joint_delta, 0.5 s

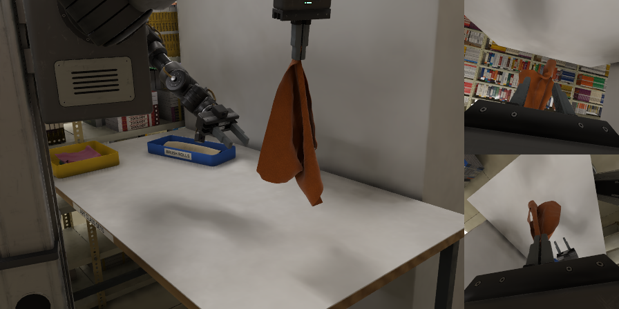R joints 124 12 -106 106 -63 29 96, 470 -40 432, 0 14 -99, -100 -4 0, 2. L joints 62 65 -111 124 2 3 50, 395 173 195, 28 -86 -42, 95 31 0, 44. Torso joints 858. Base. Camera 22 -938 514, 29 91 -29, 95 -32 -4

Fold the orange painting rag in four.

R500500500500500500500498 B500500500
